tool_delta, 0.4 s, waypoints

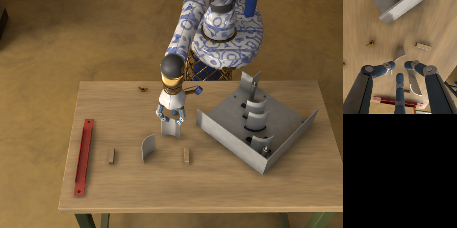R 12 1151 888, 1 100 0, -26 0 -97, 24, tips 0 -20 147, 18 10 146, -17 10 147. Base. Camera 2141, 0 79 62, 100 -1 0

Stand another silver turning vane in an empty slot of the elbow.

R492500504500499501499t500500500i500500500m500500500 B500500500
